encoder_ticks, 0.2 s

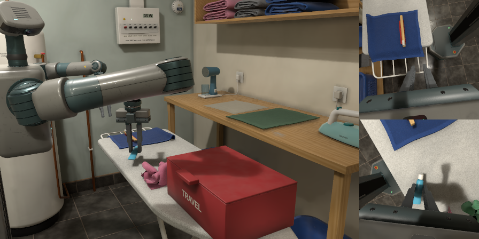R joints 102 29 -103 130 -87 77 44, 434 -85 923, 1 0 -100, 83 -55 0, 25. L joints 94 83 -88 122 -70 80 -51, 441 377 969, 0 -38 -93, -100 0 0, 26. Torso joints 662. Base. Camera 38 -1261 1369, 44 86 -25, 89 -46 -2
3214,2373,871,3530,1060,2928,2547,25,3113,2988,1043,3434,1254,2961,1463,26,662,0,0,2048

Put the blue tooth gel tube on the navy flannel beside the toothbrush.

3225,2326,897,3484,1096,2941,2477,23,3113,2988,1043,3434,1254,2961,1462,26,662,0,0,2048
